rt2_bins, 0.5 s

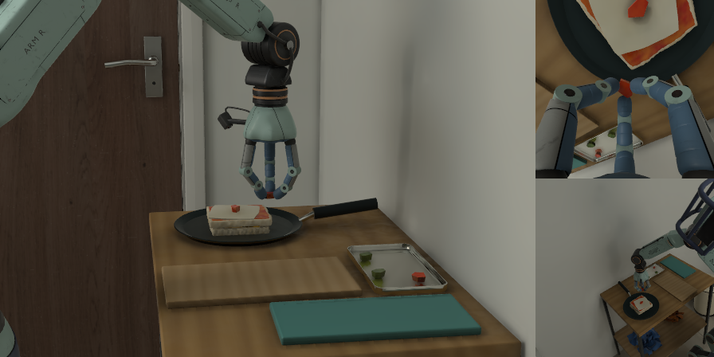R 461 234 87, 0 0 -100, 95 32 0, 15, tips 0 -16 146, 13 8 146, -13 7 146. Base. Camera 143 -1168 457, 21 95 -24, 98 -22 0

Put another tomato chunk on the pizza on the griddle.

0 106 159 101 127 127 123 233 128 128 128 128 128 128 128 128 128 128 128 128
